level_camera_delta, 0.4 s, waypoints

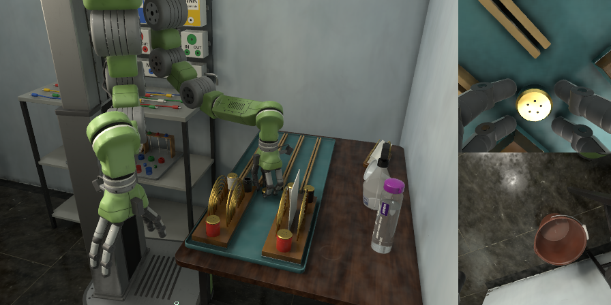R -210 544 644, 0 100 0, 61 0 79, 126, tips 18 -74 147, 18 74 147, -18 74 147, -18 -74 147. L 116 678 1081, 0 100 0, 44 0 -90, 31, tips 19 24 146, 18 -24 146, -18 -24 147, -18 24 146. Base. Camera 698, 0 45 89, 100 1 0

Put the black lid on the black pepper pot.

R500500500i500500500m500500500 L500503500499500500492t500495500i500504500m500505500r500496500
